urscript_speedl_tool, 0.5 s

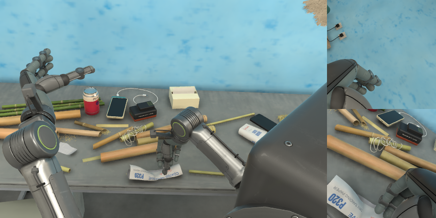R 41 782 776, -7 97 -24, -22 22 95, 26, tips 18 34 148, 25 77 149, 5 78 149, -15 78 145, -33 81 130. L -215 349 679, 50 -15 85, 86 0 -50, 114, tips 18 13 147, 25 -124 148, 5 -124 149, -15 -125 145, -33 -123 122. Camera 1641, 3 57 82, 100 -5 0

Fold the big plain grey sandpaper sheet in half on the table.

speedl(in_tool([0.018, 0.017, 0.039, 0.13, -0.02, 0.01]), a=5) # right
rq_move(174) # right
set_thumb([0.000, -0.008, 0.000]) # right
set_index([0.000, 0.006, 0.000]) # right
set_middle([0.000, 0.009, 0.000]) # right
set_ring([0.000, 0.009, 0.000]) # right
set_little([0.000, 0.006, 0.000]) # right
speedl(in_tool([0.000, 0.000, 0.000, 0.00, 0.00, 0.00]), a=5) # left
rq_move(0) # left
set_thumb([0.000, 0.000, 0.000]) # left
set_index([0.000, 0.000, 0.000]) # left
set_middle([0.000, 0.000, 0.000]) # left
set_ring([0.000, 0.000, 0.000]) # left
set_little([0.000, 0.000, 0.000]) # left
